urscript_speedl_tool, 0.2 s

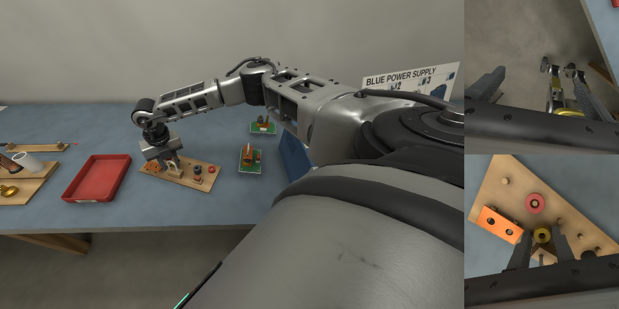R -215 453 348, 0 100 0, 86 0 51, 33. L -406 166 -71, 0 100 0, 73 0 69, 110. Base. Head -43 49. Camera 480, 0 75 66, 100 0 0

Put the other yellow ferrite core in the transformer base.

speedl(in_tool([0.000, 0.000, 0.002, -0.01, -0.01, 0.01]), a=5) # right
rq_move(214) # right
speedl(in_tool([0.000, 0.000, 0.000, 0.00, 0.00, 0.00]), a=5) # left
rq_move(0) # left
set_base([0.000, 0.000, 0.00])
set_head([0.00, 0.00])
